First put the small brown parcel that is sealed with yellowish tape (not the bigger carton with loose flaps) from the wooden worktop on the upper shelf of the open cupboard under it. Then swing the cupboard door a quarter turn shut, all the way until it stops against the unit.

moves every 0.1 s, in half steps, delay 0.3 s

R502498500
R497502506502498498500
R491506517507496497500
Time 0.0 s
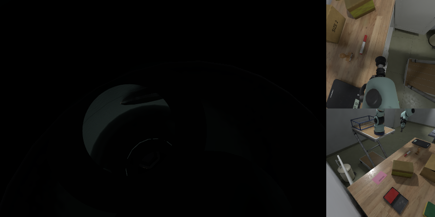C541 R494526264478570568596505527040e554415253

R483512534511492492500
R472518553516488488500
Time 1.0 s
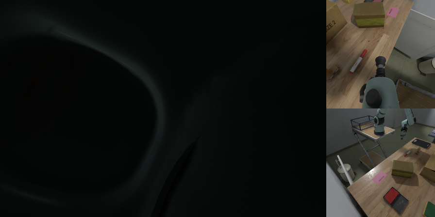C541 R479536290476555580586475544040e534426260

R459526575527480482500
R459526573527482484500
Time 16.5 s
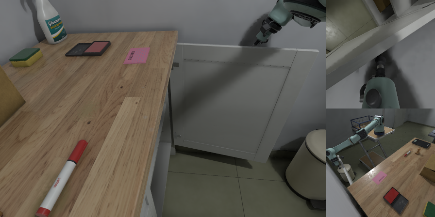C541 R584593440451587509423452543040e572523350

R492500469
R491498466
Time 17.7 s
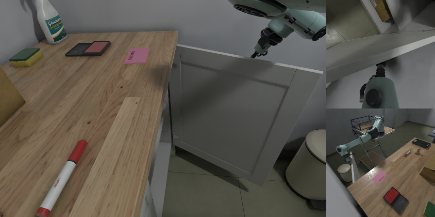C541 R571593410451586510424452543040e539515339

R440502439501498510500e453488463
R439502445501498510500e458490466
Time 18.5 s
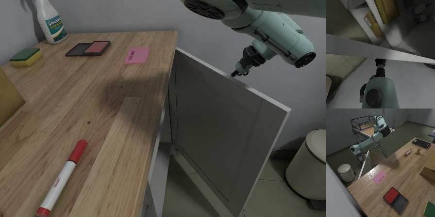C541 R545595385438578510430440539040e517509322

R443502474502498512500e481494479
R443504478502496514500e484498482
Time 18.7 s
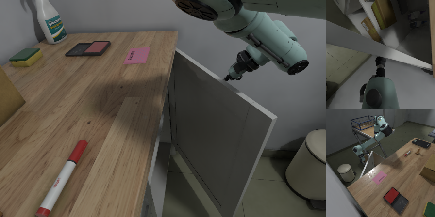C541 R538595381434575510433436538040e514509319

R444504480502496514500e486500484
R446502482502498512500e486498484
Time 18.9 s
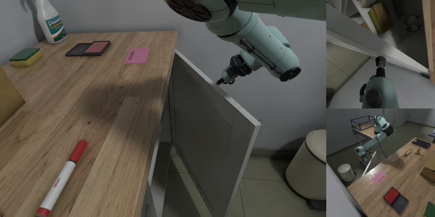C541 R531596378431572510436433537040e511508316

R448502484502498512500e488498486
R449502487502498512500e492502489
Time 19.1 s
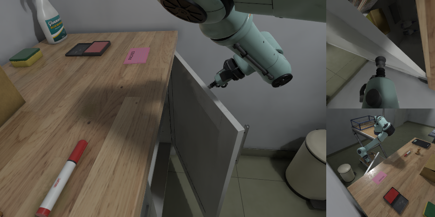C541 R524597376427568509439429535040e510508314

R451502489500498512500e492502489
R453500491501498510500e493502491
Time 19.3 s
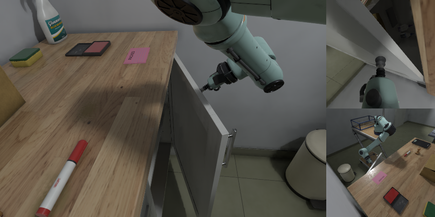C541 R518597374424564509442426534040e508507312

R456500494503498510500e493502491
R458500496503498508500e495504493
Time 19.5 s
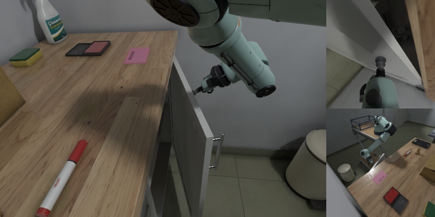C541 R513598373421561509445423534040e507507310

R460502496501498508500e495504493
R462500497501498508500e497504495
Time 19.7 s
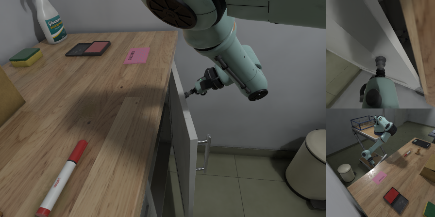C541 R507598372419557508448421533040e506508309

R464500497501498508500e497504495
R466500499501498506500
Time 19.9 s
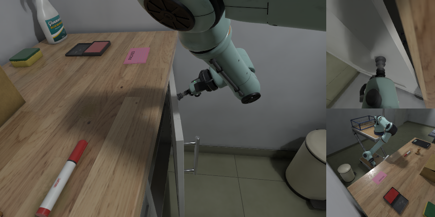C541 R503599372417555508450420532040e506508308

R470500500501498506500
R472498500501500506500
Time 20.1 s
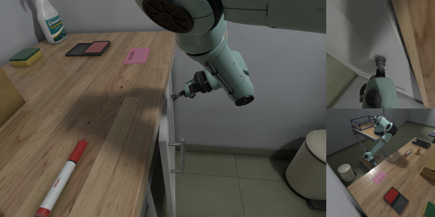C541 R498599372415552507452418532040e505508308

R474498500499500506500
R476498501
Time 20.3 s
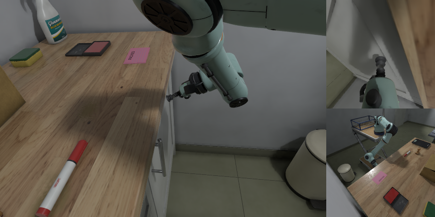C541 R495600372414550507454417531040e505509308

R482500499502500502500e497508495
R488498498502500502500e497508495
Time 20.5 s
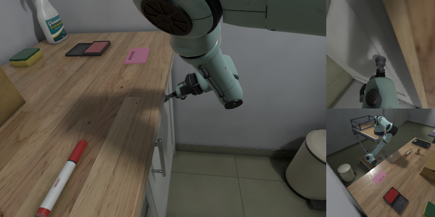C541 R491600372413548507456416531040e505509308

hold
hold
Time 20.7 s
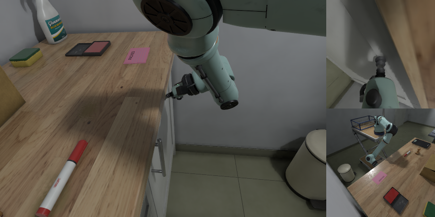C541 R489600372412547506457415531040e505509308

hold
R517494496501500496500
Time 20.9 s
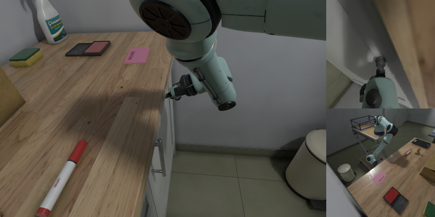C541 R488600372412547506457415531040e504510307

R533490495499500492500
R554486492498500486500e497484495
R570480488499500478500e495480491
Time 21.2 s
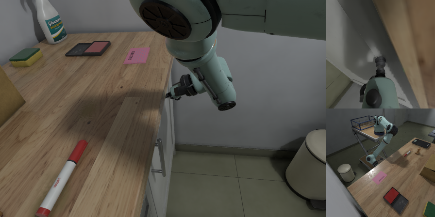C541 R488600372412547506457415531040e504510307

R581470485498500473500e494472489
R583460488498500473500e495468489
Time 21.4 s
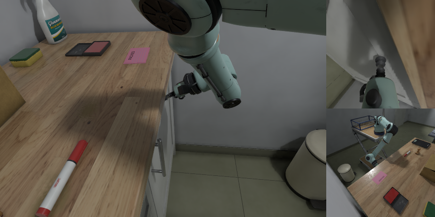C541 R492599372414551506454417531040e504509307

R577458487497498475500e495468489
R566458489497498477500e497468490
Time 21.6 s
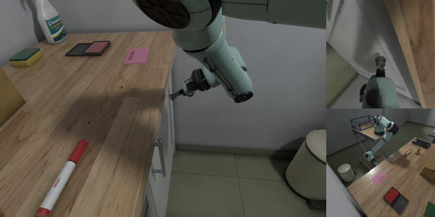C541 R501597371419558506446422531040e504506306

R548466493498500484500e497476490
R529474494499500490500
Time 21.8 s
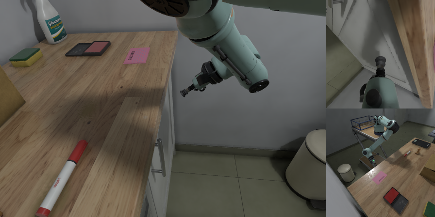C541 R509593369425566506439428532040e503503305

R515486496499500494500
hold
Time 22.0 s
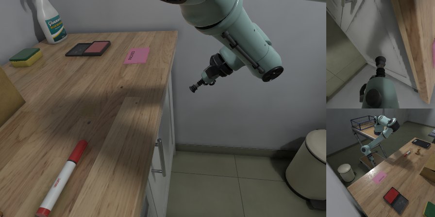C541 R516588369431572505433433532040e503499304

R502496498
hold
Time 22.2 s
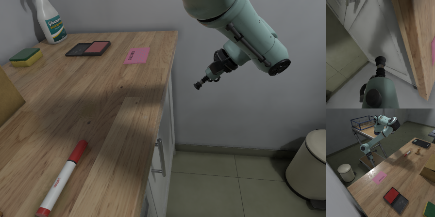C541 R518586368433574505431435533040e503497303

hold
hold
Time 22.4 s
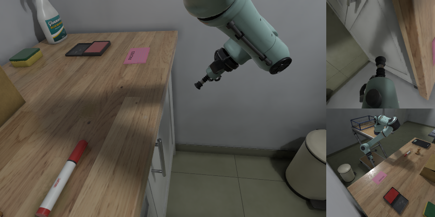C541 R519586368433575504431436533040e503497303

hold
hold
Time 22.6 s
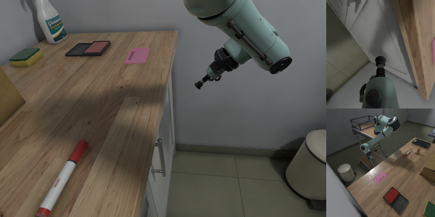C541 R519586368433575504431436533040e503497303

hold
hold
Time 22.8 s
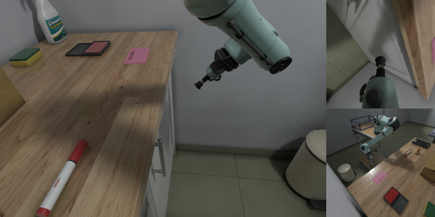C541 R519586368433575504431436533040e503497303

hold
hold
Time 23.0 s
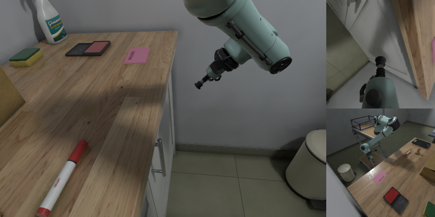C541 R519586368433574504431436533040e503497303

hold
hold
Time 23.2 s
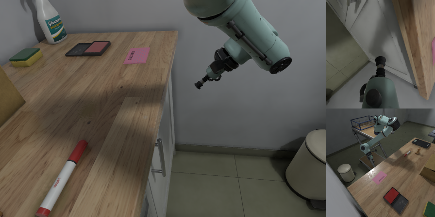C541 R519586368433574504431436533040e503497303

hold
hold
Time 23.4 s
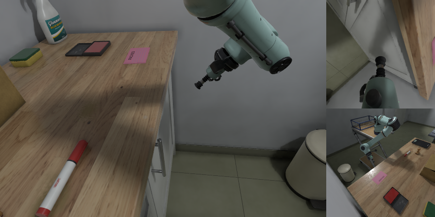C541 R519586368433574504431436533040e503497303

hold
hold
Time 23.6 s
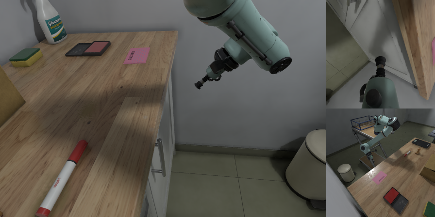C541 R519586368433574504431436533040e503497303

hold
hold
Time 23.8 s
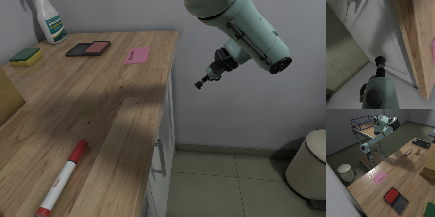C541 R519586368433574504431436533040e503497303

done
